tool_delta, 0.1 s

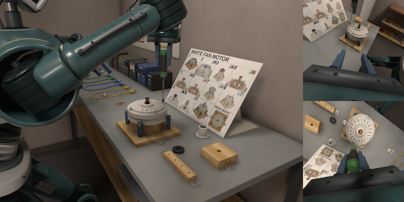R 43 171 830, 0 100 1, -94 0 34, 29. L -207 242 977, 65 55 -52, -62 -1 -78, 48. Base. Camera 436, 0 36 93, 100 0 0

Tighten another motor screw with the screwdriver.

R500502502500500560473 L500500500 B500500500
